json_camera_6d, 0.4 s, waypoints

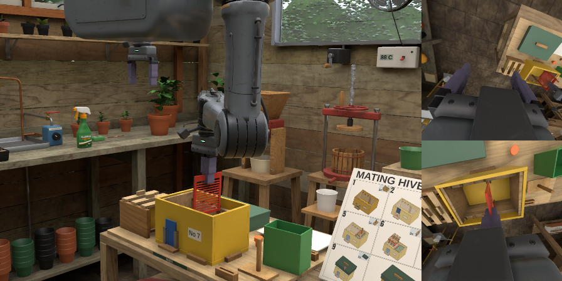R -8 106 1299, -4 99 14, 72 13 -68, 3. L -243 -210 1658, -1 99 17, 78 12 -61, 94. Base. Camera 1338, 1 -99 -17
{"right": {"position": [-0.008, 0.106, 1.299], "rotation": [0.693, -0.070, 0.717, 0.719, 0.127, -0.683], "gripper": 0.003}, "left": {"position": [-0.243, -0.210, 1.658], "rotation": [0.624, -0.122, 0.772, 0.781, 0.115, -0.613], "gripper": 0.094}, "base": [0.000, 0.000, 0.000]}

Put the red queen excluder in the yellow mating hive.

{"right": {"position": [-0.008, 0.156, 1.307], "rotation": [0.696, -0.081, 0.714, 0.717, 0.125, -0.685], "gripper": 0.000}, "left": {"position": [-0.243, -0.210, 1.659], "rotation": [0.624, -0.122, 0.772, 0.781, 0.115, -0.614], "gripper": 0.094}, "base": [0.000, 0.000, 0.000]}
